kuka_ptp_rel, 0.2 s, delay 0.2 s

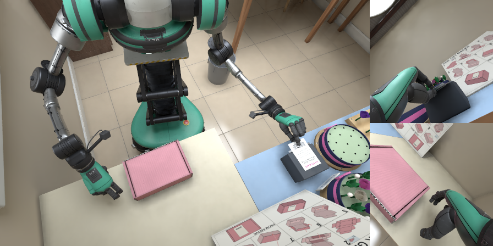R joints 34 45 -27 100 54 -66 -2, 551 -227 842, 0 1 -100, 88 48 0, 73, tips 15 3 125, 24 90 125, 6 90 126, -10 40 66, -21 39 59. L joints -1 13 30 81 -17 35 35, 513 508 837, 93 20 -30, -29 -7 -95, 0, tips 15 -43 124, 16 -55 125, 6 -44 71, -10 -40 63, -21 -39 56. Torso joints 242. Base. Camera 715 7 1605, -43 8 -90, 17 99 1

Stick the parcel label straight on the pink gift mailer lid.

R: PTP_REL {A1 0.18, A2 -0.18, A3 -0.12, A4 -0.30, A5 -0.04, A6 -0.03, A7 -0.10}
R: GRIP(72.2)
L: PTP_REL {A1 -1.42, A2 0.26, A3 0.13, A4 3.04, A5 0.17, A6 -1.99, A7 0.88}
L: SET_middle({middle_x 0.0, middle_y -0.1, middle_z -2.8})
L: SET_ring({ring_x 0.0, ring_y 0.0, ring_z -0.9})
L: SET_little({little_x -0.3, little_y -0.6, little_z -1.5})
